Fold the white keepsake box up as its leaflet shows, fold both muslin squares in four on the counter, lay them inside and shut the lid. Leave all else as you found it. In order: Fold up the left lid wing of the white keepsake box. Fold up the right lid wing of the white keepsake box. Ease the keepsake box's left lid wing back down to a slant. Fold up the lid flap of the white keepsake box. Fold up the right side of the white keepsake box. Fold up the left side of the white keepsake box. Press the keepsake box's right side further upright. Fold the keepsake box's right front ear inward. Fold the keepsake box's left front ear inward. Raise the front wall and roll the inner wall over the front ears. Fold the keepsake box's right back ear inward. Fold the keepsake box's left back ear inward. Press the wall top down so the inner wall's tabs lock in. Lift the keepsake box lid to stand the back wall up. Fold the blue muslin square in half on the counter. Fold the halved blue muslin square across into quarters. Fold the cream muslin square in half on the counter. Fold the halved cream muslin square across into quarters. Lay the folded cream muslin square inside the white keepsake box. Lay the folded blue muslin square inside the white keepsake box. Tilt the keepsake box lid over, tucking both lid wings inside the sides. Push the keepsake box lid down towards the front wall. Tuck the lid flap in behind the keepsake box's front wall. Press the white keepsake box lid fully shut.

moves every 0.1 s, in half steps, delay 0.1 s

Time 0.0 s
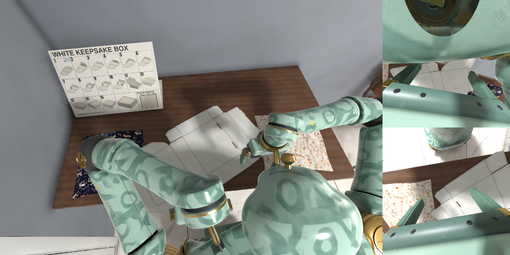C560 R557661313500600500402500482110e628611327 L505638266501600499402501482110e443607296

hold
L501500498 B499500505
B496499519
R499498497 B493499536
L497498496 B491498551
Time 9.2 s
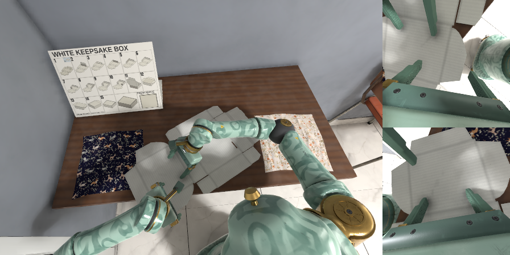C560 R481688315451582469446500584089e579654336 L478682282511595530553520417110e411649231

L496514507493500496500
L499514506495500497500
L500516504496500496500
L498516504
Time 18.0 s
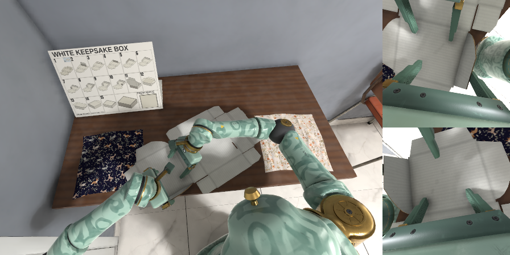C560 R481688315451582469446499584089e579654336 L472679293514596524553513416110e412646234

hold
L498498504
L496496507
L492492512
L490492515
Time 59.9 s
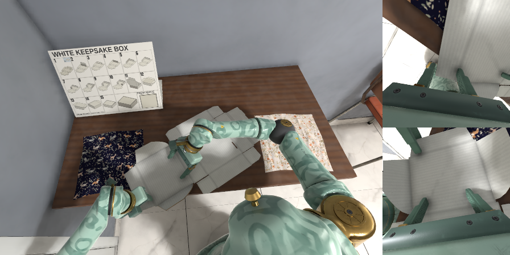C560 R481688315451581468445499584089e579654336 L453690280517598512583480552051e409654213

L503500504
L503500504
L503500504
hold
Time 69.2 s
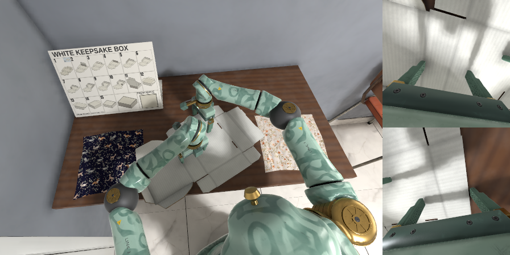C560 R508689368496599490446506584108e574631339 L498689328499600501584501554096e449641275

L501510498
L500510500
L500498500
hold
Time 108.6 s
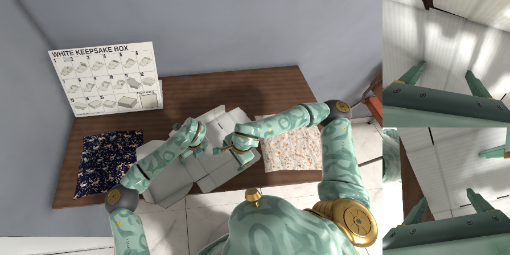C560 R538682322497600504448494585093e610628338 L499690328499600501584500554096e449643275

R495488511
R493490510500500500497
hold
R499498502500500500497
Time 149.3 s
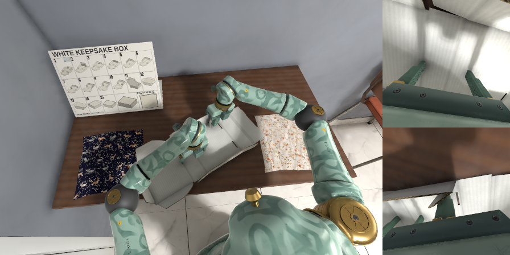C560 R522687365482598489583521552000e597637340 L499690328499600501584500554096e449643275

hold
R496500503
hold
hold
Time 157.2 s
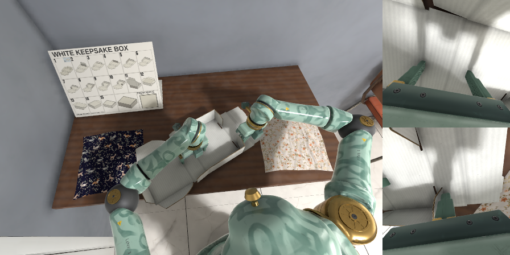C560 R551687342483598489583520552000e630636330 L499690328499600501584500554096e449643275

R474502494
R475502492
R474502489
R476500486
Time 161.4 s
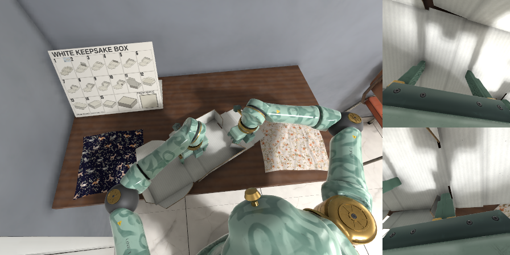C560 R544687340482598489583521552000e624637333 L499690328499600501584500554096e449643275

R534500517
R530498521
R522494529
R513492533
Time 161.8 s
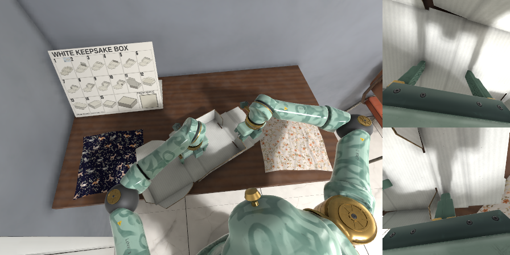C560 R551687344482598489583521552000e629637330 L499690328499600501584500554096e449643275

R508492538500500500510
R505492540501500498508
R505494540502500496511
R504496542503500495500
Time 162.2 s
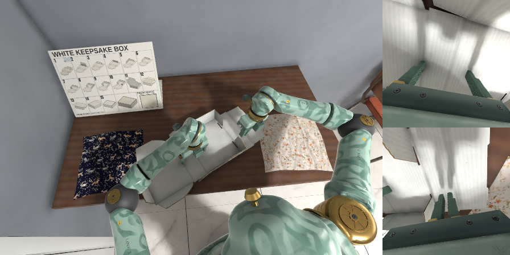C560 R553685351482598489583521552006e629635330 L499690328499600501584500554096e449643275

R503496544503500495510
R503498544503500495500
R504498542505500494528
R508500542506500492500
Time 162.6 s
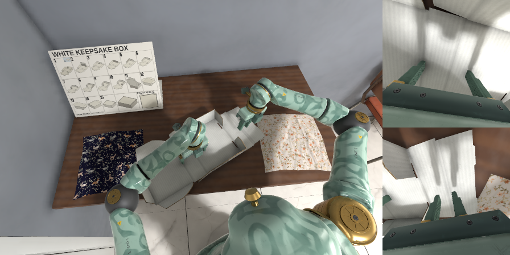C560 R554684360486599491584517552027e625634332 L499690328499600501584500554096e449643275

R511502541507500490525
R514508536507500490500
R510512529506500492500
R506516519503500495500
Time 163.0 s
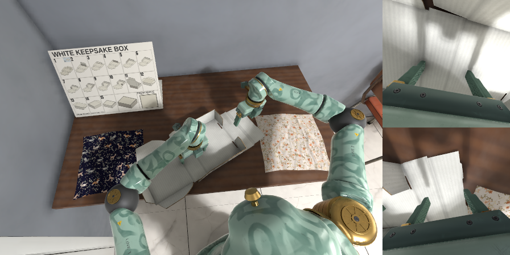C560 R556684368492600495584509553080e622633334 L499690328499600501584500554096e449643275

R501518507502500496500
hold
hold
hold
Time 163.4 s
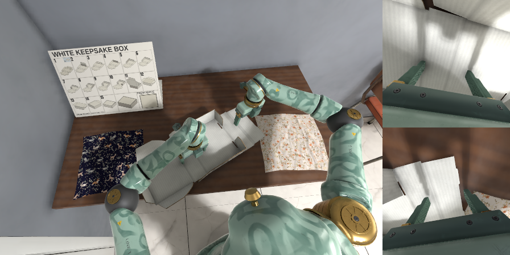C560 R557687370495600497585506553080e621633334 L499690328499600501584500554096e449643275

R499504502
R497506501
R498508499499500502500
R498508499
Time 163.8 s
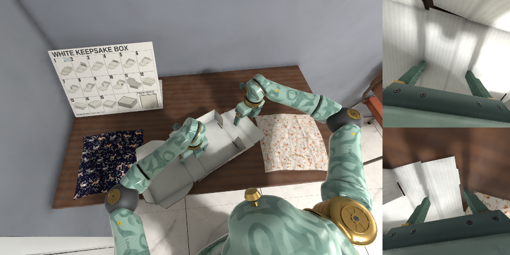C560 R556687370495600497585506553080e621634334 L499690328499600501584500554096e449643275

R497508501
R496508500
R498508499499500502500
R498508499
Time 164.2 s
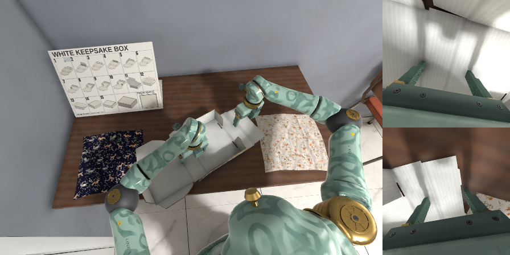C560 R556689370494600497585507553080e621634334 L499690328499600501584500554096e449643275

R499500502500500500500
hold
R499502502
hold
hold
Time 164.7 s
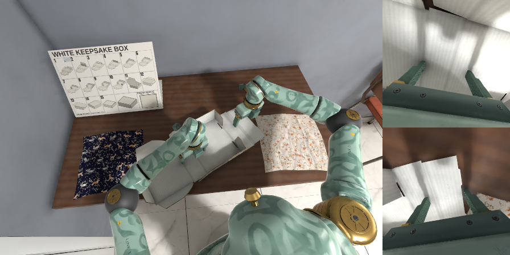C560 R556689370494600497584507553080e621635334 L499690328499600501584500554096e449643275

hold
hold
R498502499
R495504497
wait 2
R496504500497500501500
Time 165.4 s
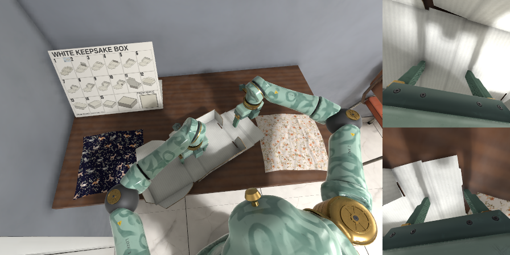C560 R556689369494600497585507553080e621635334 L499690328499600501584500554096e449643275

hold
hold
hold
R496504498
hold
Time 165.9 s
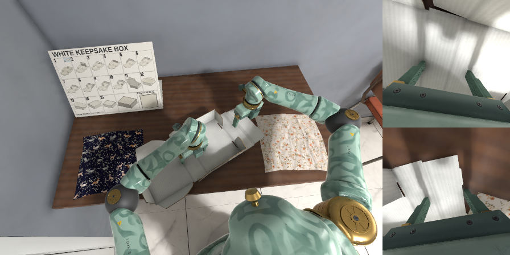C560 R556689369494600497585507553081e620635334 L499690328499600501584500554096e449643275

R495504497
hold
R494504499
hold
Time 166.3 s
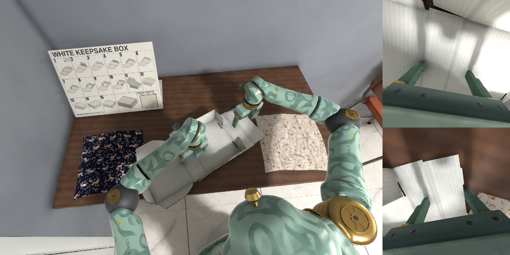C560 R555689369494600497585507553081e620635335 L499690328499600501584500554096e449643275

R494504499
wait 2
R495502497
R495500497
R495498497
R494496499
R492494498
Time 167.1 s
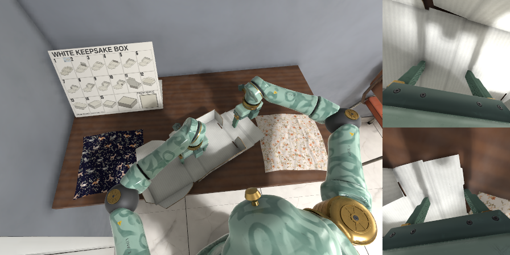C560 R555689369494600497585507553081e620635335 L499690328499600501584500554096e449643275

R492494498
R494494499
R495496497
R495496497
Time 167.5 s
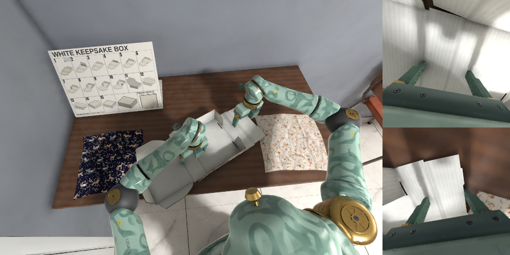C560 R555688369494600497585507553081e620634335 L499690328499600501584500554096e449643275

R492494498
R492492498
R492494498
R493494496
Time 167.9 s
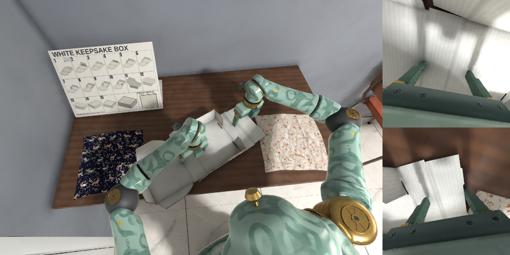C560 R555687369494600497585507553081e620634335 L499690328499600501584500554096e449643275

R493494496
hold
hold
hold
R492496498
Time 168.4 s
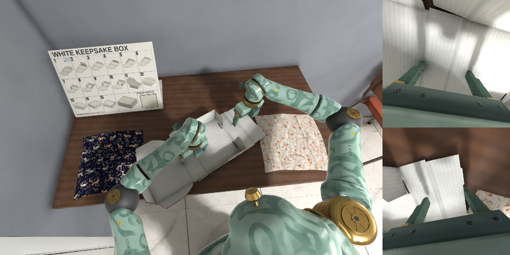C560 R555686369494600497585506553081e620633335 L499690328499600501584500554096e449643275

R492494498
R492492498
R493492496
R491492496
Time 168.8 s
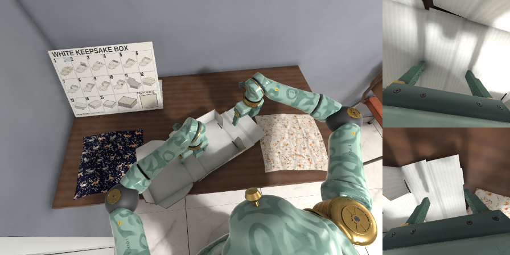C560 R555684369494600497585507553081e620633335 L499690328499600501584500554096e449643275

R491494496
R492494498
R492494498
R492496498
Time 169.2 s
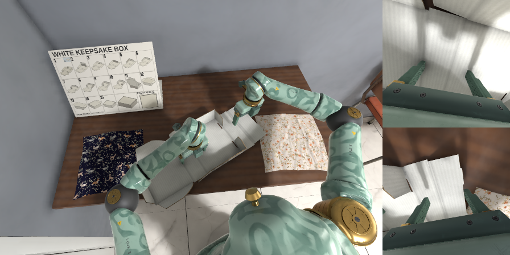C560 R554683368494600497585506553081e620632335 L499690328499600501584500554096e449643275

R492498498
hold
hold
R493498496
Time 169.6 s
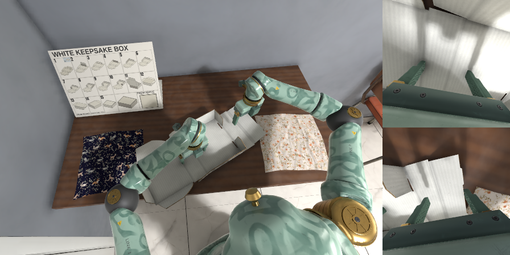C560 R554682368494600497585506553081e620631335 L499690328499600501584500554096e449643275

R493494496
R492494498
R492494498
R490492497
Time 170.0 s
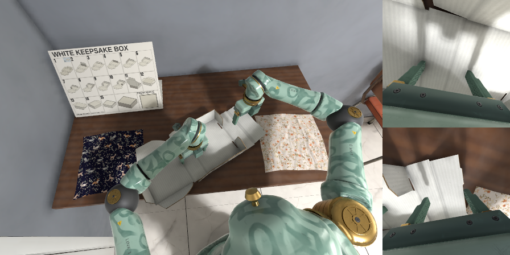C560 R554681368494600497585507553081e619631335 L499690328499600501584500554096e449643275

R491492496
R493494496
R492494498
hold
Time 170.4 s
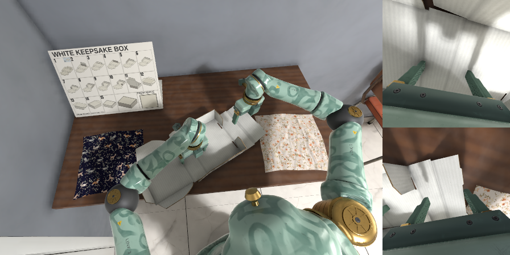C560 R553679368494600497585507553081e619630335 L499690328499600501584500554096e449643275

hold
hold
R492500498
R493498496
R491494496
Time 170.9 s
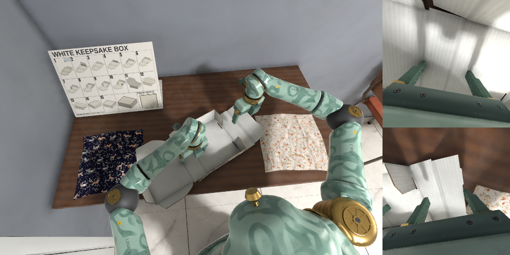C560 R553679368494600497585507553081e619630335 L499690328499600501584500554096e449643275

R491494496496500503500
R489494495
R489494495
R489494495
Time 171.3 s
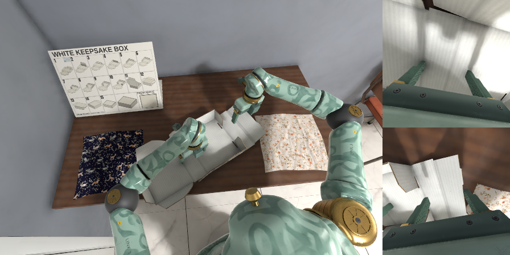C560 R552677367494600496585507552081e618629335 L499690328499600501584500554096e449643275

R489494495
R489494495
R489494495
R491494496
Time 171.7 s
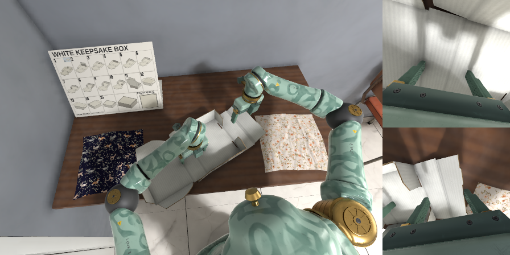C560 R551675366494600496585507552081e618629335 L499690328499600501584500554096e449643275

R491494496
R491494496
R491494496
R491496496
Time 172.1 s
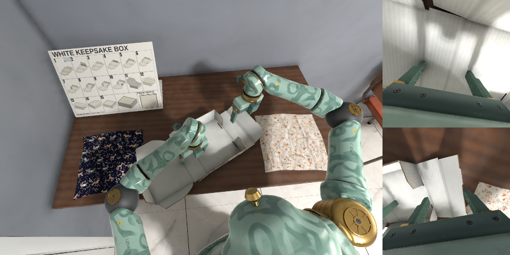C560 R550674366494600496585508553081e617628336 L499690328499600501584500554096e449643275

R493498496
hold
hold
R493498496
